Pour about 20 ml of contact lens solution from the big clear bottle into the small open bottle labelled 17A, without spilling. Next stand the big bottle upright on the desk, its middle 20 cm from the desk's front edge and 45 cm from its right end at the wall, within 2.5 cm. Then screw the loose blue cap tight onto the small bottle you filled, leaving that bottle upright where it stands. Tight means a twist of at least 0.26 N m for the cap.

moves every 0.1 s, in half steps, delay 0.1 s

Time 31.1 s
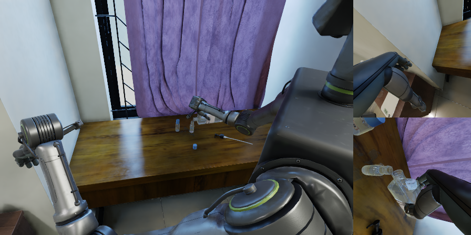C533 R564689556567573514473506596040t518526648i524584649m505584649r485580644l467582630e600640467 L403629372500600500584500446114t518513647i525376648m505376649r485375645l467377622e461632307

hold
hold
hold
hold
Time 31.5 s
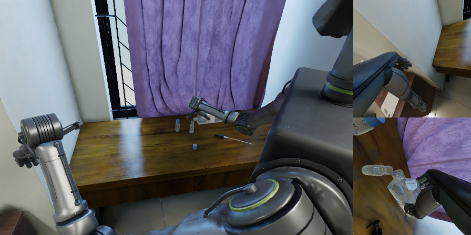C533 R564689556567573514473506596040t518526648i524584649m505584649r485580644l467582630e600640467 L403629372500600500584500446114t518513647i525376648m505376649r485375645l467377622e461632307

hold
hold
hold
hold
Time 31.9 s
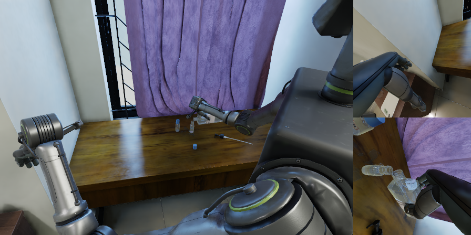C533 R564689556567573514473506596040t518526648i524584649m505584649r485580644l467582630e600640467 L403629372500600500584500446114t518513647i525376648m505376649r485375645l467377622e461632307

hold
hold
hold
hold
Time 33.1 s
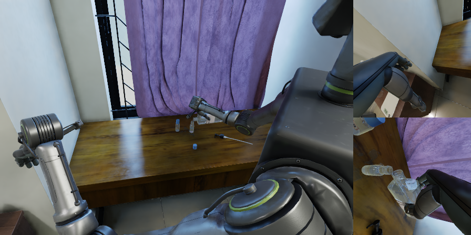C533 R564689556567573514473506596040t518526648i524584649m505584649r485580644l467582630e600640467 L403629372500600500584500446114t518513647i525376648m505376649r485375645l467377622e461632307

hold
hold
hold
hold
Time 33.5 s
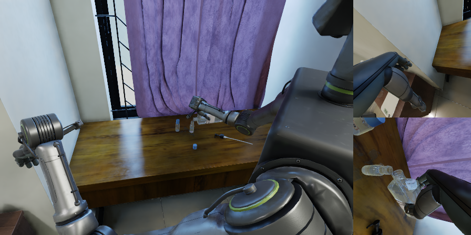C533 R564689556567573514473506596040t518526648i524584649m505584649r485580644l467582630e600640467 L403629372500600500584500446114t518513647i525376648m505376649r485375645l467377622e461632307

hold
hold
hold
hold
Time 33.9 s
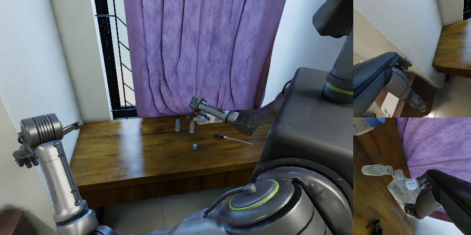C533 R564689556567573514473506596040t518526648i524584649m505584649r485580644l467582630e600640467 L403629372500600500584500446114t518513647i525376648m505376649r485375645l467377622e461632307

hold
hold
hold
hold
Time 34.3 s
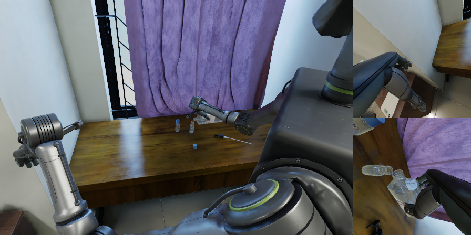C533 R564689556567573514473506596040t518526648i524584649m505584649r485580644l467582630e600640467 L403629372500600500584500446114t518513647i525376648m505376649r485375645l467377622e461632307

hold
hold
hold
hold
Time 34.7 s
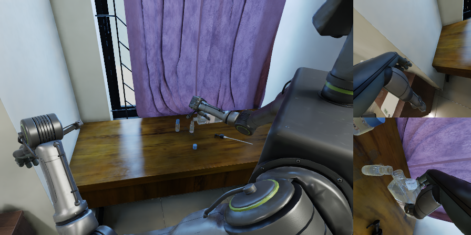C533 R564689556567573514473506596040t518526648i524584649m505584649r485580644l467582630e600640467 L403629372500600500584500446114t518513647i525376648m505376649r485375645l467377622e461632307

hold
hold
hold
hold
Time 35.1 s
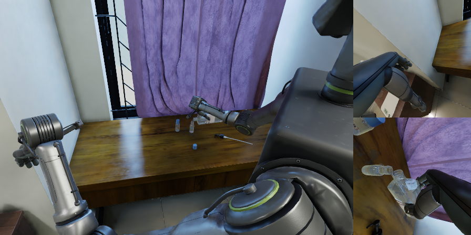C533 R564689556567573514473506596040t518526648i524584649m505584649r485580644l467582630e600640467 L403629372500600500584500446114t518513647i525376648m505376649r485375645l467377622e461632307

hold
Rt498531491i500482495m500492498
hold
hold
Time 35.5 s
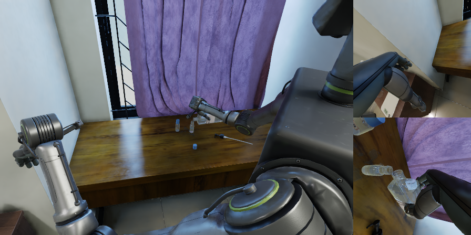C533 R564689556567573514473506596040t518526648i525584649m505584649r485580644l467582630e600640467 L403629372500600500584500446114t518513647i525376648m505376649r485375645l467377622e461632307

hold
hold
hold
hold
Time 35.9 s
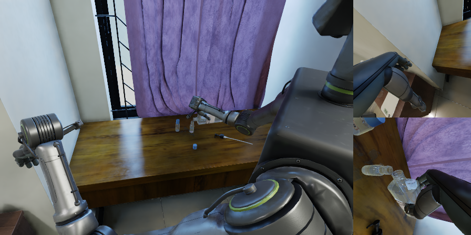C533 R564689556567573514473506596040t517526648i525584649m505584649r485580644l467582630e600640467 L403629372500600500584500446114t518513647i525376648m505376649r485375645l467377622e461632307

hold
hold
hold
hold
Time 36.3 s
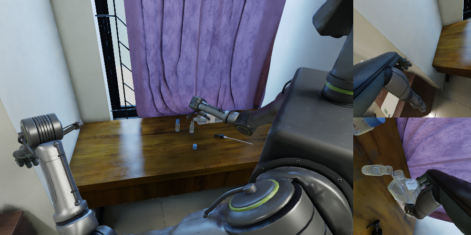C533 R564689556567573514473506596040t517526648i525584649m505584649r485580644l467582630e600640467 L403629372500600500584500446114t518513647i525376648m505376649r485375645l467377622e461632307

hold
hold
hold
hold
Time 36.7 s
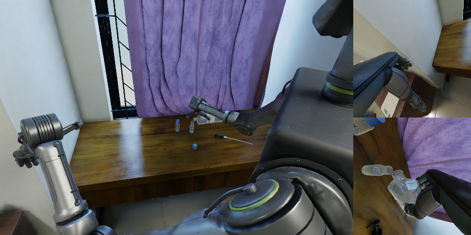C533 R564689556567573514473506596040t517526648i525584649m505584649r485580644l467582630e600640467 L403629372500600500584500446114t518513647i525376648m505376649r485375645l467377622e461632307

hold
hold
hold
hold
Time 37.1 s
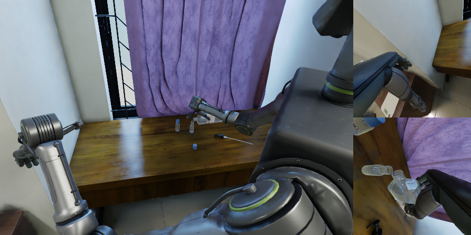C533 R564689556567573514473506596040t517526648i525584649m505584649r485580644l467582630e600640467 L403629372500600500584500446114t518513647i525376648m505376649r485375645l467377622e461632307

hold
hold
hold
hold
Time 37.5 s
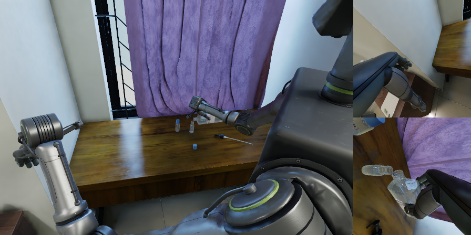C533 R564689556567573514473506596040t517526648i525584649m505584649r485580644l467582630e600640467 L403629372500600500584500446114t518513647i525376648m505376649r485375645l467377622e461632307

hold
hold
Rt500531491m500492497
hold
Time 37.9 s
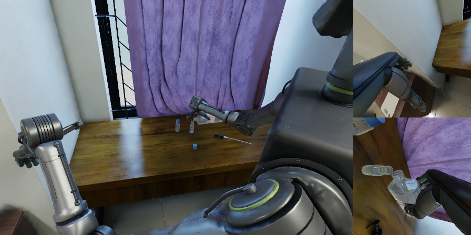C533 R564689556567573514473506596040t517526648i525584649m505584649r485580644l467582630e600640467 L403629372500600500584500446114t518513647i525376648m505376649r485375645l467377622e461632307

R503492498500500503500
R507484500499500508500
R517476502496500518500
R528472504494502529500
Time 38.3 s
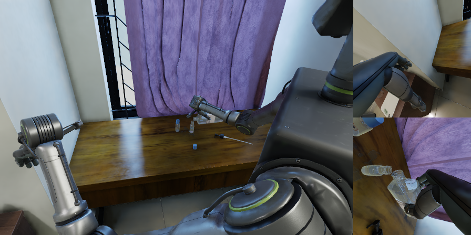C533 R564689556565575514473506596040t518526648i525584649m505583649r485580644l467582630e601640467 L402629372500600500584500446114t518513647i525376648m505376649r485375645l467377622e461632307

R537472502494504539500
R542472493501506544500
R545470484508510547500
R544470472512512546500
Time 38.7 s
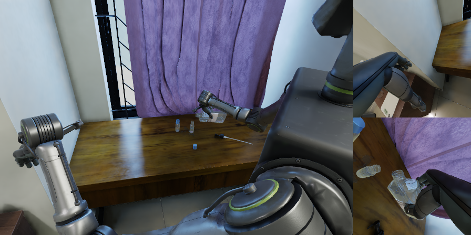C533 R569685556549587512474502597040t518526648i525584649m505583649r485580644l467582630e615638470 L403629372500600500584500446114t518513647i525376648m505376649r485375645l467377622e461632307

R544470465515514546500
R543470460515514546500
R545472456512514546500
R548472457510514547500
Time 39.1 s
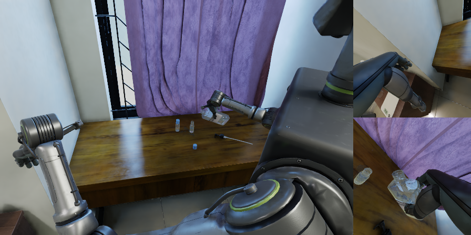C533 R574682552529594516481490598040t518526648i525584649m505583649r485580644l467582630e635636469 L403629372500600500584500446114t518513647i525376648m505376649r485375645l467377622e461632307

R549474456509514546500
R551476454509514546500
R551476454508514547500
R552476453506514548500
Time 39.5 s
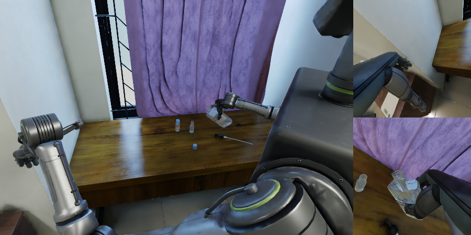C533 R581678545503598521494479598040t518526648i525584649m505583649r485580644l467582630e655630465 L403629372500600500584500446114t518513647i525376648m505376649r485375645l467377622e461632307

R551476452506512548500
R552476449503512548500
R552480446502512549500
R552482446499514548500
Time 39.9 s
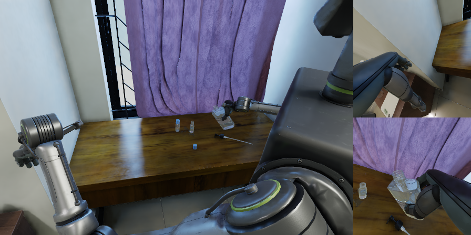C533 R588675538478594525507476597040t518526648i525584649m505583649r485580644l467582630e673621460 L403629372500600500584500446114t518513647i525376648m505376649r485375645l467377622e461632307

R551488444499514548500
R549494446496512548500
R550502447493512548500
R553512448492512549500
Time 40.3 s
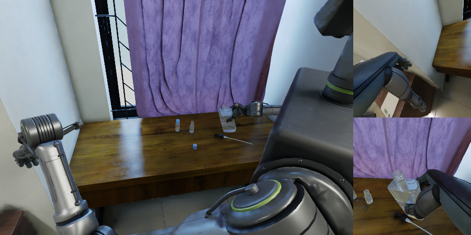C533 R594673531458587526519480596040t518526648i525584649m504583649r485580644l467582630e687611454 L403629372500600500584500446114t518513647i525376648m505376649r485375645l467377622e461632307

R558524447489512548500
R559538448488512544500
R557550452488510537500
R541558464489506526500
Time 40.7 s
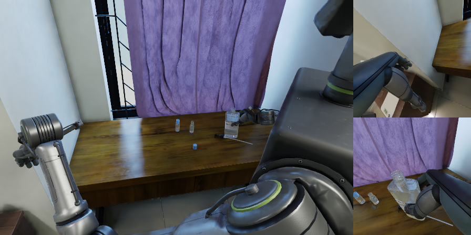C533 R603677522437573525530493595040t518526648i525584649m504583649r485580644l467582630e696607445 L403629372500600500584500446114t518513647i525376648m505376649r485375645l467377622e461632307

R523560478494504515500
R509552488
R504540495
R500522497
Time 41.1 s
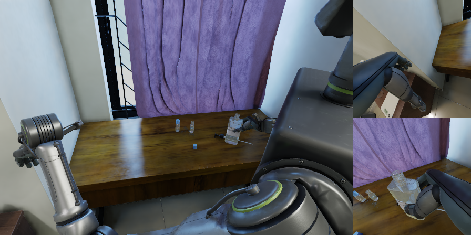C533 R606685519431568524532499595040t517526648i525584649m504583649r485580644l467582630e698613436 L403629372500600500584500446114t518513647i525376648m505376649r485375645l467377622e461632307

hold
hold
hold
hold
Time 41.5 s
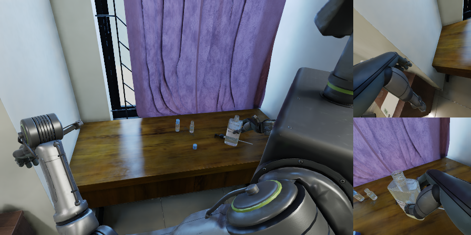C533 R606688519431568524532499595040t518526648i525584649m504583649r485580644l467582630e697617435 L403629372500600500584500446114t518513647i525376648m505376649r485375645l467377622e461632307

Rt501532491
Rt501526494i500486497m500494498r501495498
R500498497t500510498i500495499m500498499r500498499
Rt499500500i500501500m500501500r500501500
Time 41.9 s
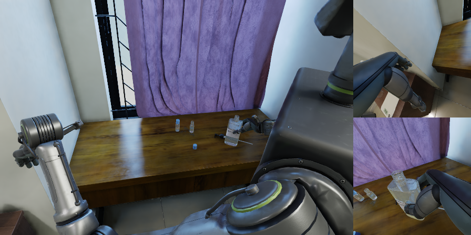C533 R606689519431568524532499595040t518525648i525584649m504583649r486580644l467582630e697616435 L403629372500600500584500446114t518513647i525376648m505376649r485375645l467377622e461632307

Rt499500500l500501500
Rt500501500r500501500l500502500
Rt500501500i500500499m500501500
Rt500499499i500502500m500502500r500502500l500503500
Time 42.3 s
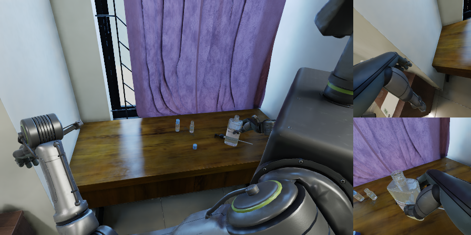C533 R606688519431568524532499595046t518522648i525586649m504585649r485582644l467582630e697617435 L403629372500600500584500446114t518513647i525376648m505376649r485375645l467377622e461632307

Rt499496499i500506500m500506500r500508500l500508500
Rt499492499i500510500m500510499r500511500l500514500
Rt500491500i500511500m500511500r500515500l500515500
Ri500506500
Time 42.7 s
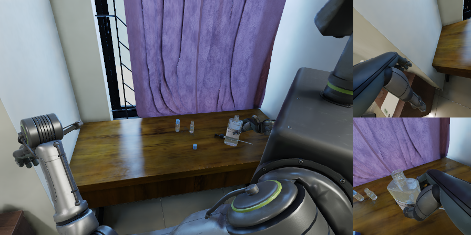C533 R606689519431568524532499595060t517516647i525595649m504594649r485591644l467595630e696617435 L403629372500600500584500446114t518513647i525376648m505376649r485375645l467377622e461632307

hold
Rt500500501
hold
R503496498i500501500l501501500
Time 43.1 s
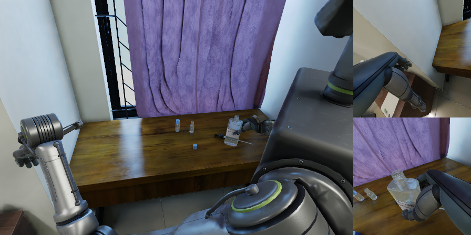C533 R606689519431568524532499595069t518512648i525599649m504599649r485600644l467601630e696617435 L403629372500600500584500446114t518513647i525376648m505376649r485375645l467377622e461632307

R512486493t500498500i500503500m500503500r500503500l501503500
R524470489t500498500i500502500m500502500r500502500l500502500
R542452483t500495500i500504500m500504500r500504500l500503500
R554436479t500498500i500501500m500501500r500501500l500501500
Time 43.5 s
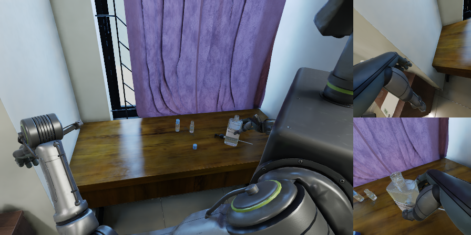C533 R608686518431568524532499595072t518511648i525601649m504601649r485602644l467604630e698614435 L403629372500600500584500446114t518513647i525376648m505376649r485375645l467377622e461632307

R562428476t500496500i500504500m500504500r500504500l500504499
R560426477t500498500i500502500m500502500r500502500l500502500
R552438479t500495500i500505500m501505500r500505500l500504499
R540452483t500494500i500506500m501506500r500506500l500505498
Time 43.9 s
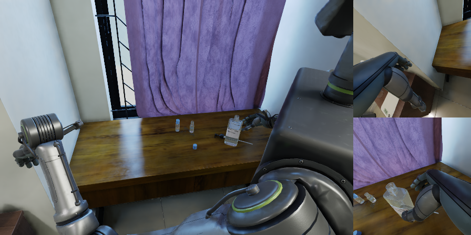C533 R618676515431569524532499595080t518507648i525605649m504605649r485605644l467607629e705596439 L403629372500600500584500446114t518513647i525376648m505376649r485375645l467377622e461632307

R524470489m500505500
R512482493i500502500r500502500l500502499
hold
hold
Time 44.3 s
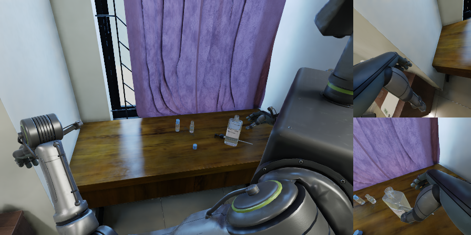C533 R622671513431568524532499595090t518502648i525610649m505610649r485611644l467612628e708584442 L403629372500600500584500446114t518513647i525376648m505376649r485375645l467377622e461632307

Rl500499500
hold
Ri500501500l501498501
Rt500497500i501504501m501502500r500493500l501497502
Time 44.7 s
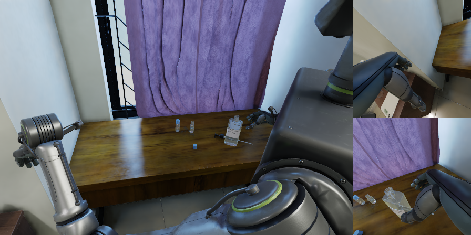C533 R622671513431568524532499595091t518501648i525610649m505610649r485611644l467611628e708584442 L403629372500600500584500446114t518513647i525376648m505376649r485375645l467377622e461632307

Rt500492500i502506501m501507501r500467492l501484503
Rt500489499i502511499m502511500r502443465l506450492
Rt500490499i502507500m502511500r503450444l508438462
Ri501506499r502475447l505460443
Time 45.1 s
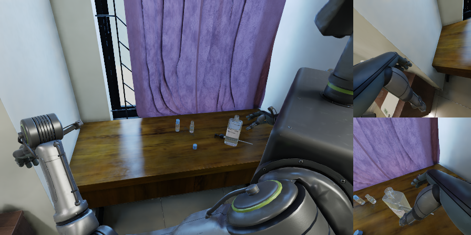C533 R622671513431568524532499595110t517491648i527620649m506619650r486560621l472571626e708584442 L403629372500600500584500446114t518513647i525376648m505376649r485375645l467377622e461632307

Rr501495471l501489459
Rm500502500l500501482
Rt500499500i500501500l501500497
R493492500503498498500t500501501i500499501m500498500l501500498
